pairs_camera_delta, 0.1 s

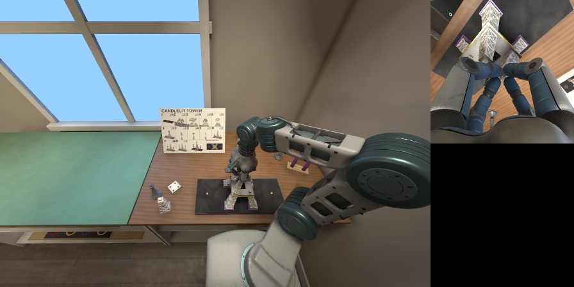R 111 132 647, -1 66 75, -1 -75 66, 13, tips 0 -16 156, 16 0 157, 0 17 157, -17 0 157. Base. Head 0 45. Camera 754, 0 -71 -71

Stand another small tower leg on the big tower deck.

position x=+0 y=+0 z=+0 grip=+6 thumb thumb_x=+0 thumb_y=-5 thumb_z=+1 index index_x=+2 index_y=+0 index_z=+0 middle middle_x=+0 middle_y=+2 middle_z=+0 ring ring_x=-3 ring_y=+0 ring_z=+0 | base forward=+0 left=+0 turn_left=+0.0
